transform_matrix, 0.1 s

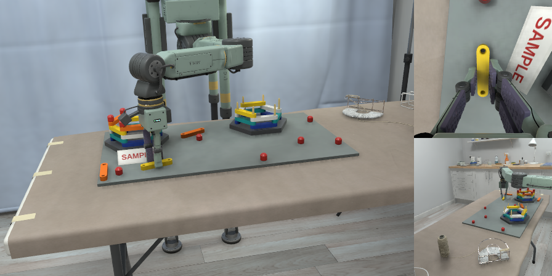R 801 -207 30, 0 0 -100, -97 -24 0, 17. Base. Camera 1828 -242 470, -92 16 -36, 18 98 -4
matrix: 0.239 -0.971 0.001 0.801 -0.971 -0.239 0.002 -0.207 -0.002 -0.002 -1.000 0.030; gripper: 0.017
base: 0.000 0.000 0.000

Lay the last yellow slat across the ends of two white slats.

matrix: 0.240 -0.971 0.001 0.801 -0.971 -0.240 0.002 -0.207 -0.001 -0.002 -1.000 0.034; gripper: 0.000
